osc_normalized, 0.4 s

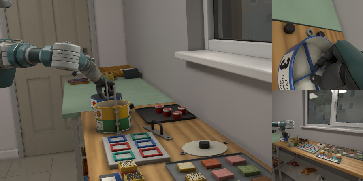R 426 -325 916, 2 -17 -99, 99 13 0, 1, tips 15 33 124, 17 54 125, 6 43 65, -10 41 57, -21 40 52. Base. Camera -713 -1540 1272, 73 66 -18, 66 -75 -7

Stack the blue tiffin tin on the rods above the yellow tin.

[-0.025, -0.035, 0.563, 0.000, 0.000, 0.000, 1.00, 0.004, -0.004, 0.006, 0.000, 0.000, 0.000, 0.000, 0.007, -0.010, -0.005, 0.009, -0.010, -0.002, 0.006, -0.006, 0.000, 0.000, 0.000]
